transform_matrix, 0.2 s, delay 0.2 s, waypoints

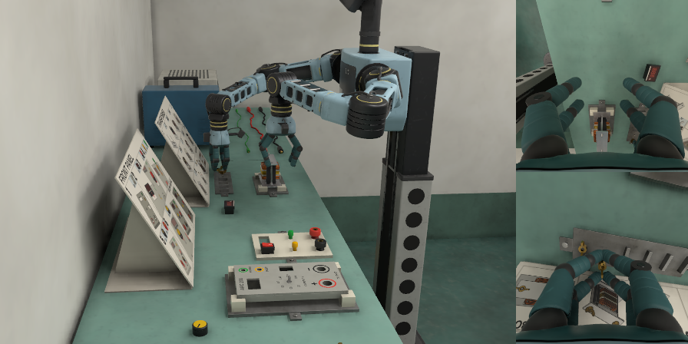R 530 -94 43, 0 0 -100, -18 98 0, 0, tips 19 -4 130, 19 5 130, -19 7 131, -19 -7 131. L 364 236 161, 0 0 -100, 100 -1 0, 55, tips 19 36 131, 19 -35 131, -19 -35 131, -19 36 131. Base. Camera 581 1778 635, -9 -95 -31, -100 10 1
right matrix: -0.983 -0.183 -0.001 0.530 -0.183 0.983 0.000 -0.094 0.001 0.000 -1.000 0.043; gripper: 0.000; thumb: 0.019 -0.004 0.130; index: 0.019 0.005 0.130; middle: -0.019 0.007 0.131; ring: -0.019 -0.007 0.131
left matrix: 0.007 1.000 0.003 0.364 1.000 -0.007 0.001 0.236 0.001 0.003 -1.000 0.161; gripper: 0.055; thumb: 0.019 0.036 0.131; index: 0.019 -0.035 0.131; middle: -0.019 -0.035 0.131; ring: -0.019 0.036 0.131
base: 0.000 0.000 0.000

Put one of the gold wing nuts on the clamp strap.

right matrix: -0.985 -0.174 -0.002 0.530 -0.174 0.985 0.002 -0.094 0.002 0.003 -1.000 0.047; thumb: 0.019 0.003 0.126; index: 0.019 -0.005 0.126; middle: -0.019 -0.003 0.126; ring: -0.019 0.003 0.126
left matrix: 0.006 1.000 0.009 0.363 1.000 -0.006 0.000 0.236 0.001 0.009 -1.000 0.161; gripper: 0.056; index: 0.019 -0.036 0.131; middle: -0.019 -0.036 0.131
